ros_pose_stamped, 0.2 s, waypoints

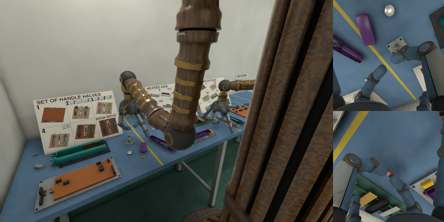R 481 -270 832, 5 1 -100, -14 99 0, 13, tips 0 -16 163, 130 0 171, 0 17 163, -123 0 174. L 508 339 908, 0 -1 -100, -34 94 0, 18, tips 0 19 163, 146 0 157, 0 -19 163, -142 0 161. Base. Camera -261 475 1339, 84 -38 -39, -41 -91 2
right_pose: {position: {x: 0.4808, y: -0.2703, z: 0.8318}, orientation: {x: -0.071, y: 0.997, z: 0.001, w: 0.027}}
right_gripper: {position: 0.0131}
right_thumb: {thumb_x: 0.0000, thumb_y: -0.0160, thumb_z: 0.1634}
right_index: {index_x: 0.1297, index_y: -0.0002, index_z: 0.1706}
right_middle: {middle_x: 0.0004, middle_y: 0.0167, middle_z: 0.1629}
right_ring: {ring_x: -0.1231, ring_y: -0.0003, ring_z: 0.1736}
left_pose: {position: {x: 0.5080, y: 0.3393, z: 0.9085}, orientation: {x: 0.173, y: -0.985, z: 0.002, w: 0.002}}
left_gripper: {position: 0.0185}
left_thumb: {thumb_x: 0.0000, thumb_y: 0.0191, thumb_z: 0.1631}
left_index: {index_x: 0.1459, index_y: 0.0002, index_z: 0.1574}
left_middle: {middle_x: -0.0001, middle_y: -0.0189, middle_z: 0.1628}
left_ring: {ring_x: -0.1424, ring_y: 0.0000, ring_z: 0.1607}
base: {forward: 0.0000, left: 0.0000, turn_left: 0.000}

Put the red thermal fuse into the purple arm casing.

right_pose: {position: {x: 0.4787, y: -0.2641, z: 0.8612}, orientation: {x: -0.072, y: 0.997, z: 0.002, w: 0.026}}
right_gripper: {position: 0.0000}
right_thumb: {thumb_x: 0.0000, thumb_y: -0.0129, thumb_z: 0.1605}
right_index: {index_x: 0.1309, index_y: -0.0002, index_z: 0.1690}
right_middle: {middle_x: 0.0004, middle_y: 0.0109, middle_z: 0.1588}
right_ring: {ring_x: -0.1222, ring_y: -0.0003, ring_z: 0.1741}
left_pose: {position: {x: 0.5077, y: 0.3394, z: 0.9087}, orientation: {x: 0.173, y: -0.985, z: 0.003, w: 0.002}}
left_gripper: {position: 0.0184}
left_thumb: {thumb_x: 0.0000, thumb_y: 0.0191, thumb_z: 0.1633}
left_index: {index_x: 0.1460, index_y: 0.0002, index_z: 0.1573}
left_middle: {middle_x: 0.0000, middle_y: -0.0189, middle_z: 0.1629}
left_ring: {ring_x: -0.1464, ring_y: 0.0000, ring_z: 0.1571}
base: {forward: 0.0000, left: 0.0001, turn_left: 0.000}
